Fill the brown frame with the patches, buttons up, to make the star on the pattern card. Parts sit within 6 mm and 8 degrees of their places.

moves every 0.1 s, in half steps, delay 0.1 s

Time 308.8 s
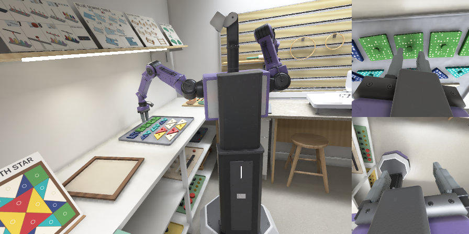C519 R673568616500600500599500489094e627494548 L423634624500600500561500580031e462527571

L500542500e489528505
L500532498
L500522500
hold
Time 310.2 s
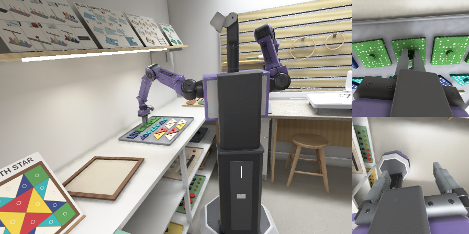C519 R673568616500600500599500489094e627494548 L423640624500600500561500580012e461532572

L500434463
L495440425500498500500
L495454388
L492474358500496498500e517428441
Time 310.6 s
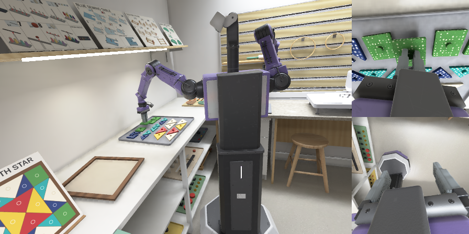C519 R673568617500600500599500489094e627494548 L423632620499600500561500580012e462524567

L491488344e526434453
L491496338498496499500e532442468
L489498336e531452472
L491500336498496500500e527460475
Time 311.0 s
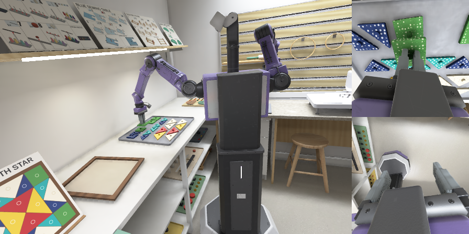C519 R673568616500600500599500489094e627494548 L421629602500600501560499580012e465514559

L488500334498496500500e521468477
L488500334500496500500e515474478
L489498336500496500500e510480479
L491498338498496500500e504488481
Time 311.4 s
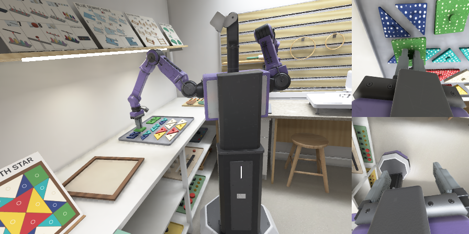C519 R673568616500600500599500489094e627494548 L420629574500600500558500581012e468508555

L491498338498496500500e498494482
L491500338498496500500e492502483
L491500338e484508485
L491500338e478516487
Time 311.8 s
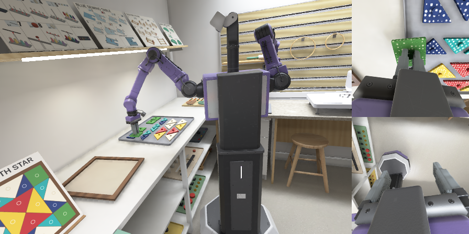C519 R673568616500600500599500489094e627494548 L418629550500600500556500583012e468507552

L489498338498498500500e473522488
L489500338498496500500e465532490
L489498338e457542493
L489500336e451554493
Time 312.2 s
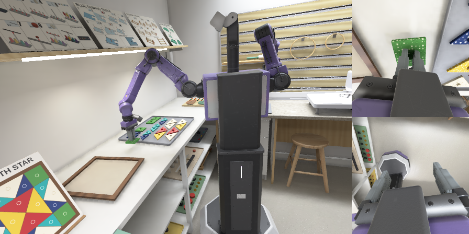C519 R673568616500600500599500489094e627494548 L417629529500600500555499583012e464510549

L489498336500496500500e445566492
L489498336e440580489
L489498338499496502500e437594484
L489498338e435610478
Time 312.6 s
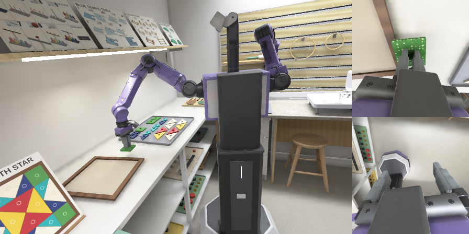C519 R673568616500600500599500489094e627494548 L415629501501600501553499585012e456519548

L489498338499498502500e437626467
L489498336499498502500e440644454
L489500338499496502500e449662438
L489500338
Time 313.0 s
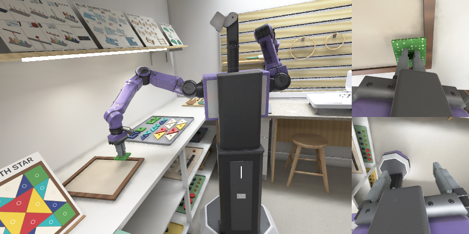C519 R673568616500600500599500489094e627494548 L414629480501600500552499585012e447536543

L488502341e480684396
L490502340e502660368
L492504340500498500500e523620343
L497506347e536568336
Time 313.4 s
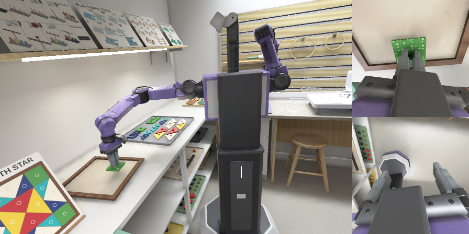C519 R673568616500600500599500489094e627494548 L411629456500600500551500586012e442563530

R500500500 L501510362500494502500e544534344
L501516399e537506385
L498524437499496504500
L497524468
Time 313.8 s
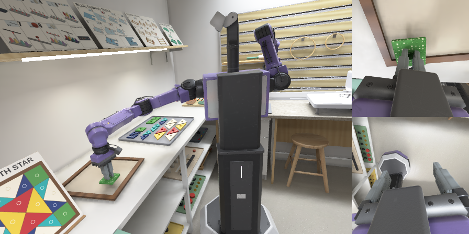C519 R673568616500600500599500489094e627493549 L411631432502600500550499587012e448572507

R500500502 L495518489
hold
L498504500
hold
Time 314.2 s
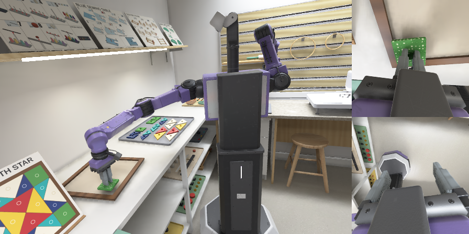C519 R673568617500600500599500489094e627494548 L411634428500600500549500587012e450572502

hold
hold
L500512500
L502522500
L504530499
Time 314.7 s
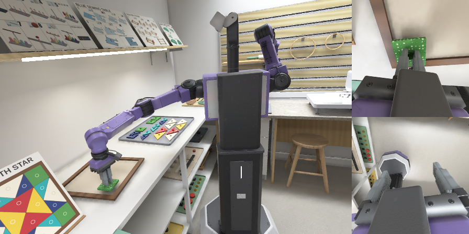C519 R673568617500600500599500489094e627494548 L410635428500600500549500587012e450572502

L502530500
L503524495
L504518493
L504512493
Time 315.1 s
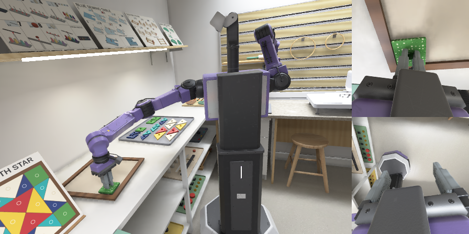C519 R673568617500600500599500489094e627494548 L410639428500600500549500587012e450574501

hold
hold
hold
L502500500500500500519
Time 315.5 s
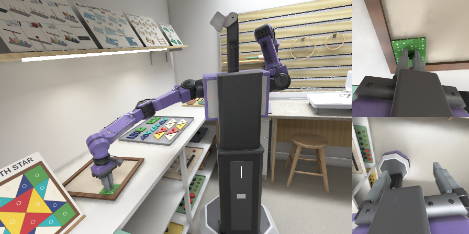C519 R673568616500600500599500489094e627494548 L411640427500600500549500587012e451575500

hold
hold
L500500500
L500498500
L500484500
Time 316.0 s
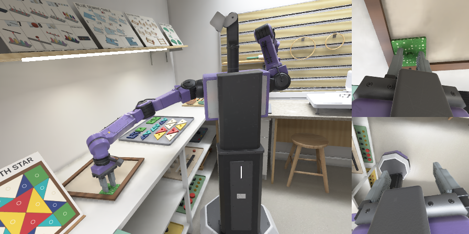C519 R673568616500600500599500489094e627494548 L411640427500600500549500587031e451575500

L501468504
L502452524
L505446550
L510454590
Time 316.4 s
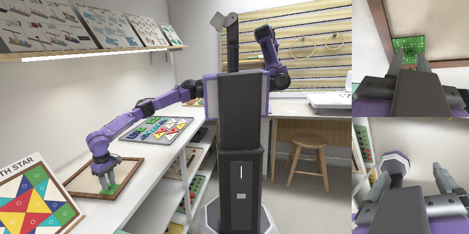C519 R673567616500600500599500489094e627494548 L411637428500600500549500587031e450573502

L514468624
L518482648
L522490657
L525496661
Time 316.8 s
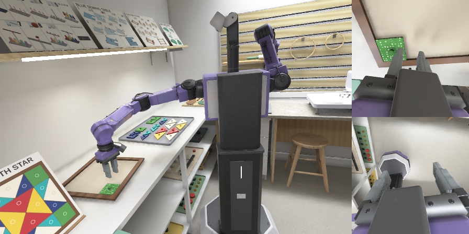C519 R673568616500600500599500489094e627494548 L413631443499600499549501587031e443567521

L525498662e510402641
L524500665
L522500665
L521500663
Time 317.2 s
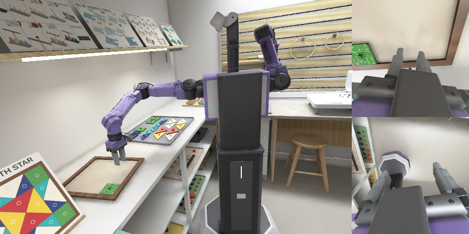C519 R673568617500600500599500489094e627494548 L416631467499600500549501587031e443553543

L521500663
L521500663
L521500663
L521500661
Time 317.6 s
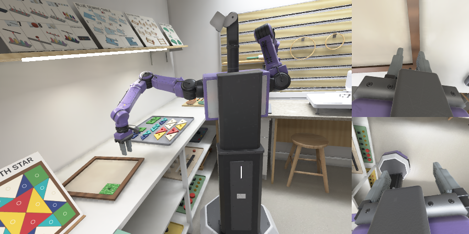C519 R673568617500600500599500489094e627493548 L418631488499600500549501587031e451540561

L521500661e583454594
L521500661e588462588
L523500661e591470582
L523500661e593470573
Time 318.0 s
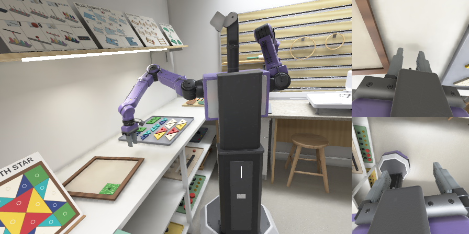C519 R673568617500600500599500489094e627494548 L422631515499600500549501587031e462533575

L521500661e595474564
L521500661e593478557
L520500660e592484551
L520500660e588488545
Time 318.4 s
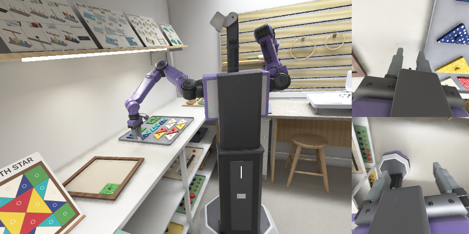C519 R673568617500600500599500489094e627494548 L425631540500600500549501587031e477529586

L520500660e585494540
L521500661e579498533
L521500661e574502528
L521500661e567508525
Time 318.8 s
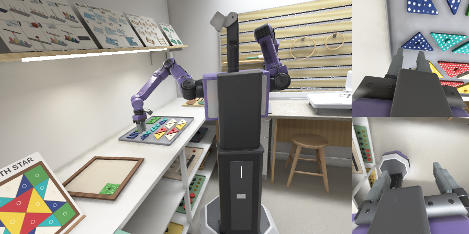C519 R673568617500600500599500489094e627494548 L427631561500600499549501587031e490527593

L521498661e559512523
L521500661e550516521
L521500661e541520519
L521500661502498500500e535524517
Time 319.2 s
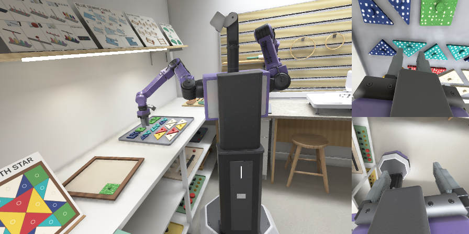C519 R673568617500600500599500489094e627494548 L431631588500600499549501587031e500529596

L521500661e526528516
L519500662e516532515
L521500661e507538515
L518500660e499544515
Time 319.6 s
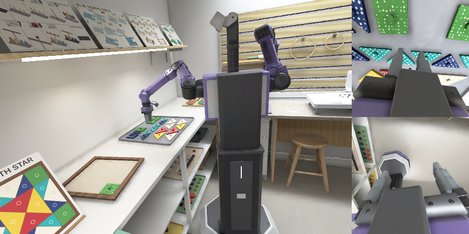C519 R673568617500600500599500489094e627493548 L434631612500600499548500587031e505533599

L520500660
L520500660
L520500658
L517502646
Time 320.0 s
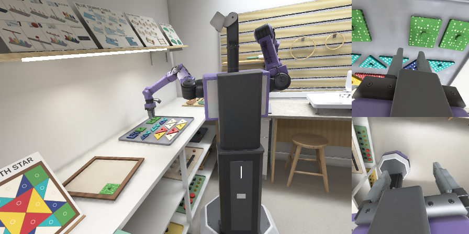C519 R673568617500600500599500489094e627494548 L437631636500600499548501588031e504540601

L514504630
L511508600
L506510572
L504512544
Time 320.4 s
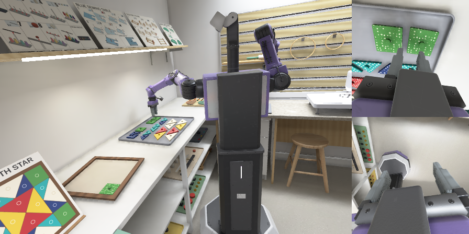C519 R673568617500600500599500489094e627494548 L439631657500600499548501587031e496550602

L499510523
hold
hold
hold
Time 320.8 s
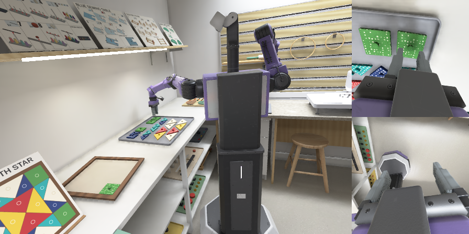C519 R673568617500600500599500489094e627494548 L440633662500600500548500588031e492555601

hold
L500500500
hold
L500508500
L500522500
L500534500
L498540499
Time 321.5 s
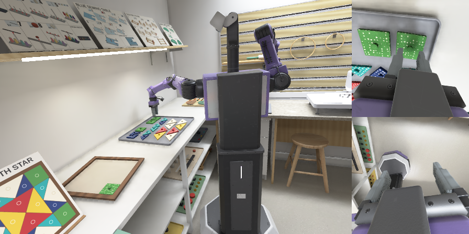C519 R673568617500600500599500489094e627494548 L440634663500600500548500588031e491556601

L498536499
L500526500
L500516500
hold
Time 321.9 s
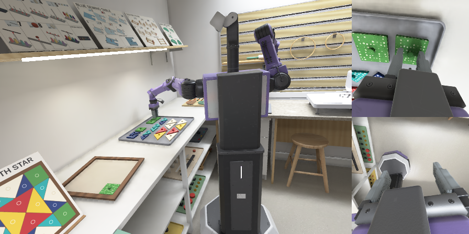C519 R673568617500600500599500489094e627494548 L439640663500600500548500588031e490560600

hold
hold
L500500500500500500468
hold
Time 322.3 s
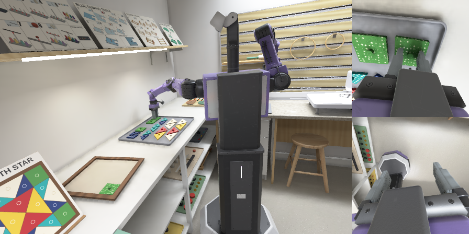C519 R673568617500600500599500489094e627494548 L440641663500600500548500588031e490561600

hold
hold
L500492500
L500478500e509488504
L501458494e520470508
